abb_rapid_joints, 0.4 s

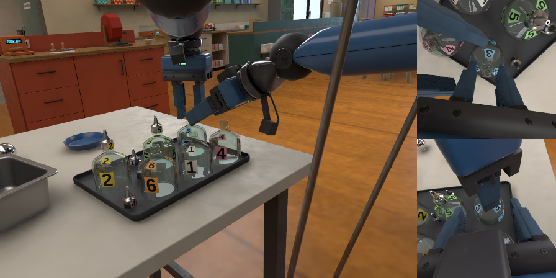R joints -33 -4 87 1 -24 -2, 507 65 107, 71 47 -52, 56 -83 0, 72. L joints -15 20 75 0 -94 -20, 541 88 102, 0 0 -100, 58 81 0, 32. Torso joints 802. Base. Camera -109 254 282, 90 -28 -34, -32 -95 -5
T_ROB_R: MoveAbsJ [-33.1,-4.2,86.9,1.2,-24.2,-1.6], vmax, fine, tool0;
T_ROB_R: g_MoveTo 71.9;
T_ROB_L: MoveAbsJ [-15.5,19.9,74.5,0.0,-94.4,-20.0], vmax, fine, tool0;
T_ROB_L: g_MoveTo 31.8;
Set_torso [802.0];
Set_base [0.0,0.0,0.0];

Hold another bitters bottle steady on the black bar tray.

T_ROB_R: g_MoveTo 72.4;
T_ROB_L: MoveAbsJ [-15.5,20.1,72.9,0.0,-93.0,-20.0], vmax, fine, tool0;
T_ROB_L: g_MoveTo 0.0;
Set_base [0.1,0.0,0.0];
